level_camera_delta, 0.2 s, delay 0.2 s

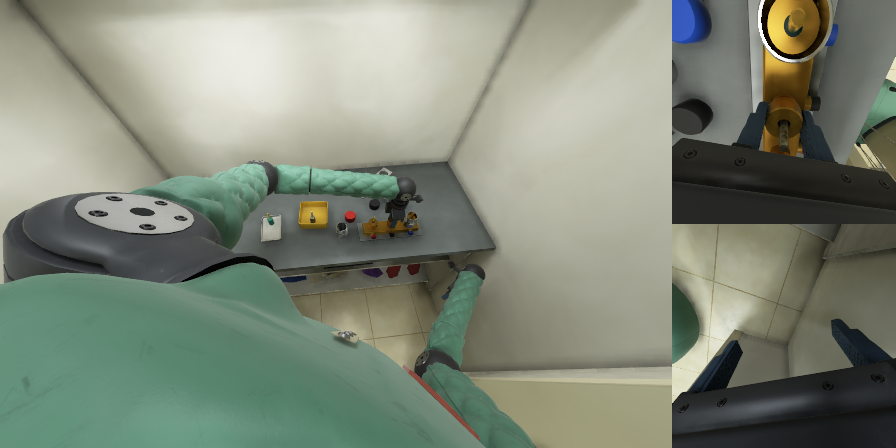R 567 1100 350, 0 100 0, 78 0 62, 110. L 243 811 562, 0 100 0, -3 0 -100, 39. Base. Head 34 55. Camera 1677, 0 83 56, 100 0 0

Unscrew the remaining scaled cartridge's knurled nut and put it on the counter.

R500500500 L500500499500403500490 B500500500
